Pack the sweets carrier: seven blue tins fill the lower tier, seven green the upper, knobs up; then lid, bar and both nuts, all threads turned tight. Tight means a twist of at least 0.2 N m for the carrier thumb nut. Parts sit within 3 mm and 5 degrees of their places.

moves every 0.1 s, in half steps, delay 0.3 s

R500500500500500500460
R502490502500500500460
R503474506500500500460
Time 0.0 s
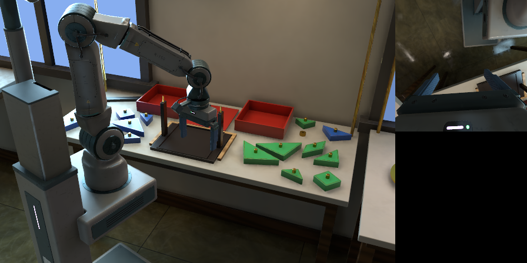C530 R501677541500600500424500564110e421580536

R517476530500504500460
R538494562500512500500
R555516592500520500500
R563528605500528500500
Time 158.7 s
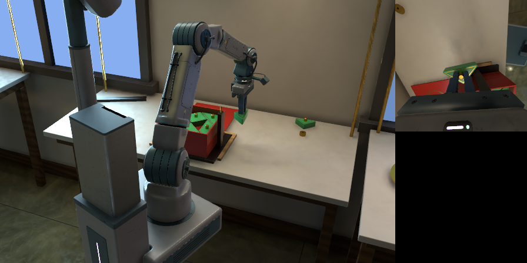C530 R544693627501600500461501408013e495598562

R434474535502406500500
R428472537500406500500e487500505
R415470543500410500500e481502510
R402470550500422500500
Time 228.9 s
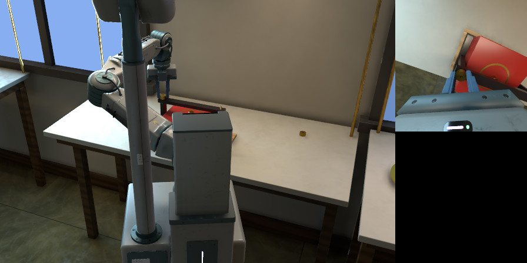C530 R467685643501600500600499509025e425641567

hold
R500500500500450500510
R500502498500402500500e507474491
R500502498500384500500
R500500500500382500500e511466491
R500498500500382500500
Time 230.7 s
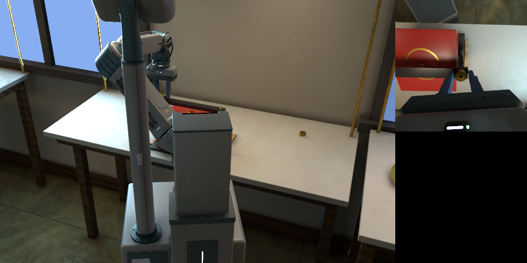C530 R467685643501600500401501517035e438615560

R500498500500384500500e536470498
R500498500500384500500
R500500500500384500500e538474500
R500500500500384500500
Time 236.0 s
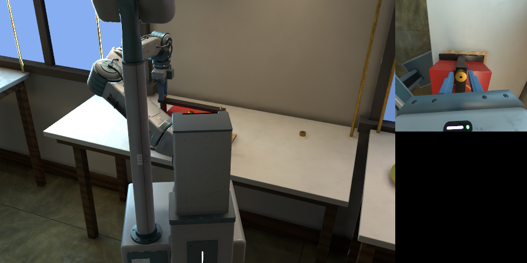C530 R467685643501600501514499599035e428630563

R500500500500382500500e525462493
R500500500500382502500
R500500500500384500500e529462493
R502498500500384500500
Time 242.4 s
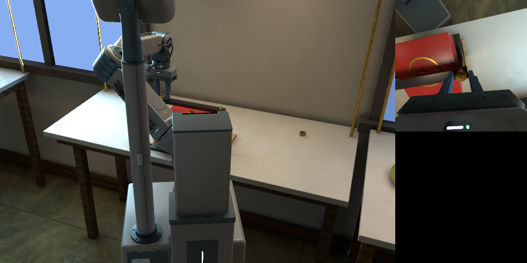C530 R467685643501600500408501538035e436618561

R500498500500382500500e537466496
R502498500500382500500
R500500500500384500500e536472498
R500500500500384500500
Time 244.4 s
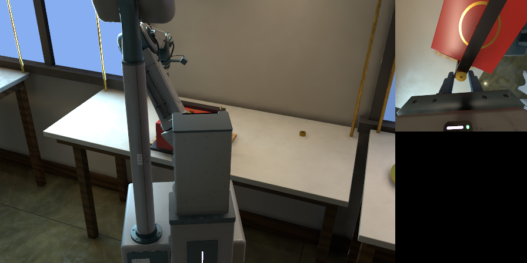C530 R467686643501600500502500400034e456601559

R500500500500608500500
R500500500500608498500e462532502
R500500500500608498500
R500500500500608500500e463534504
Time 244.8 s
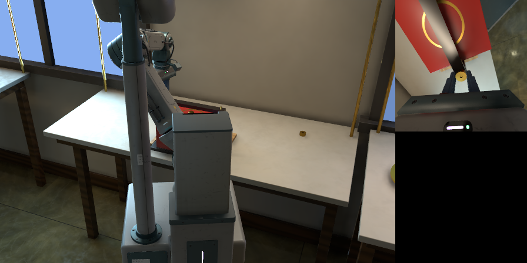C530 R467685643500600500429500430025e448606559

R500500502500608500500
R500502502500608500500e467538507
R500502502500606500500
R500502500500606498500e471538507
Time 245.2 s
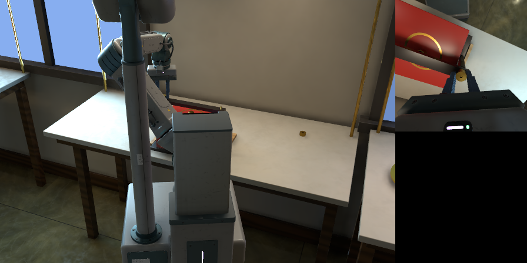C530 R467685643500600500400500504025e440613560

R500502500500608498500
R500502500500608500500e475542509
R502502500500608500500
R502502500500608498500
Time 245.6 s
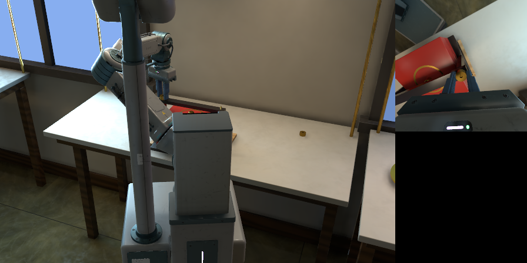C530 R467685643501600500433500575025e434621561

R502502500500608498500e483538510
R502502500500608500500
R502502500500608500500e485538512
R502502500500608500500
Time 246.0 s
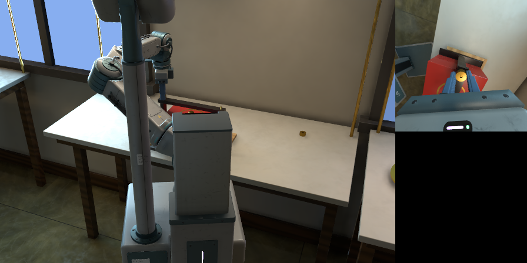C530 R467685643501600501508499600025e429628563

R502502500498608498500e489534511
R500502500498608498500
R500502500500602500500e493532511
R500502500500564500500
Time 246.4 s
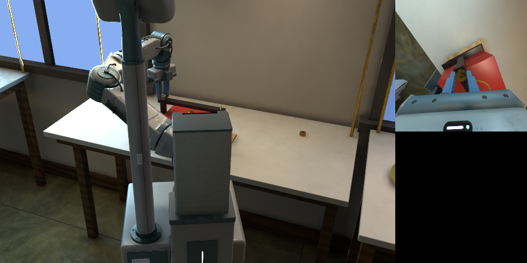C530 R467685643500600501578499563025e426636565

R500500500500500500500
hold
hold
hold
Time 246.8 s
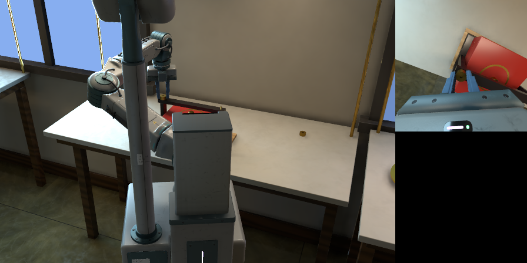C530 R467685643501600500599499512025e424642567

hold
R500500500500502500500
R500500500500514500500
R500500500500526500500
R500500500500522500500
hold
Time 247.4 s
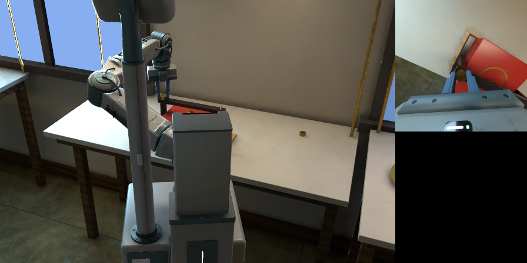C530 R467685643501600500598499518025e425641567

hold
R500500500500514500500
R500500500500522500500
R500500500500516500500
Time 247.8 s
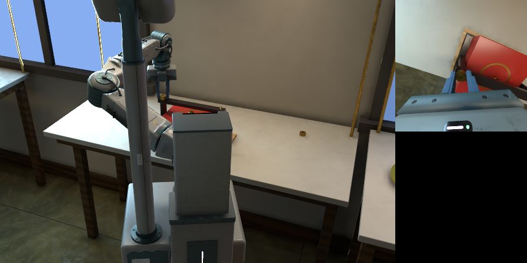C530 R467685643501600500600499506025e424642567

hold
hold
R500500498500512500500e498510504
R500500498500522500500
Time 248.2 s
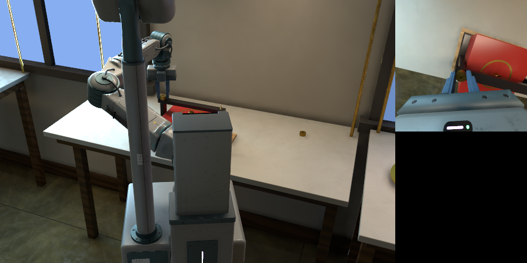C530 R467685644501600500600499496025e424642567

R500500500500518500500
hold
hold
R500500500500510500500
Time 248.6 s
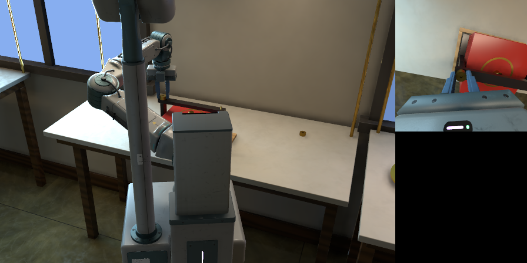C530 R467685643501600500599499488025e424643567

R500500500500520500500
R500500500500516500500
hold
hold
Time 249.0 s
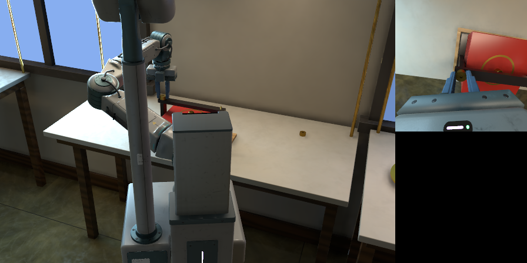C530 R467685643501600500598499483025e424644568

R500500500500512500500
R500500500500520500500
R500500500500516500500
hold
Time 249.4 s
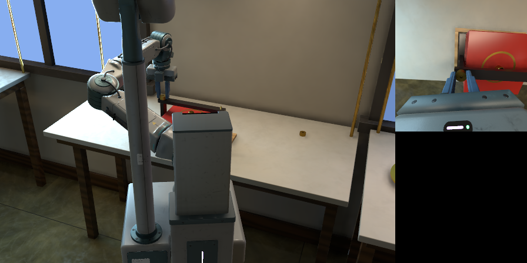C530 R467685643501600500597499476025e424644568

hold
R500500500500456500510e500496498
R498500500500412500500
R500500500500396502500e505474490
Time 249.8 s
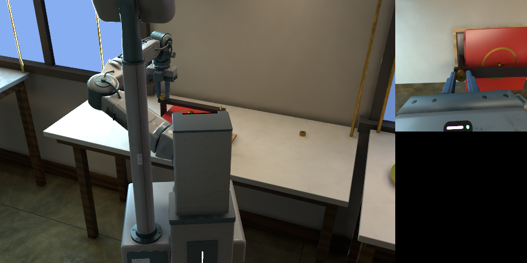C530 R467685643501600500594499466025e424644568

R500498500500394502500
R502500500500394500500e507472491
R500500498500394500500
R500500500500394500500e511470491
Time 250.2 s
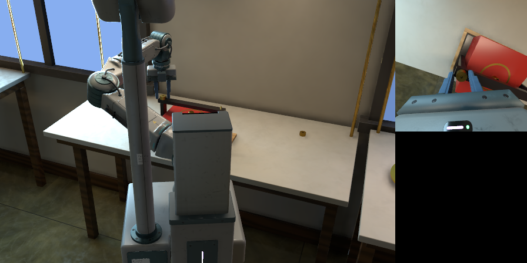C530 R467685643500600500598499517035e425641567

R500498500500392502500
R498500500500392500500e513470491
R500498500500402500500
R500500500500438500500
